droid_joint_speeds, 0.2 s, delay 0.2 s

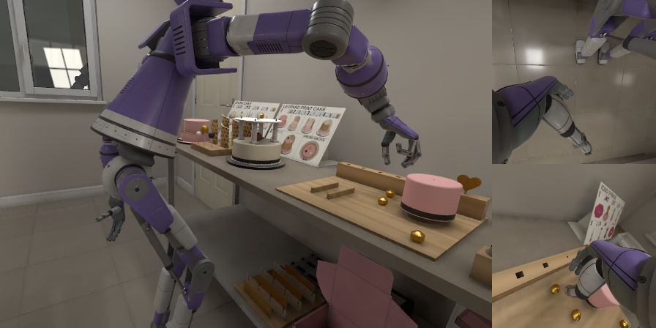R joints 121 71 -122 88 53 -60 89, 513 -518 922, -1 0 -100, 57 -82 -1, 30, tips 15 24 124, 24 69 125, 6 69 125, -10 40 66. L joints -20 18 -3 51 65 -43 -15, -192 225 534, -69 -60 -40, -40 -14 91, 96, tips 15 12 123, 21 -106 124, 4 -106 125, -13 -107 122. Torso joints 461. Base. Camera -303 -889 1079, 56 79 -24, 82 -57 6

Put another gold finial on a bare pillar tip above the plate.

[-0.21, -0.11, 0.00, -0.15, -0.07, 0.16, 0.14, 0.69, 0.000, 0.000, 0.000, 0.000, 0.000, 0.000, 0.000, 0.000, 0.000, 0.000, 0.000, 0.000, 0.00, 0.00, 0.00, 0.00, 0.00, 0.00, 0.00, 0.00, 0.000, 0.000, 0.000, 0.000, 0.000, 0.000, 0.000, 0.000, 0.000, 0.000, 0.000, 0.000, 0.000, 0.000, 0.000, 0.00]
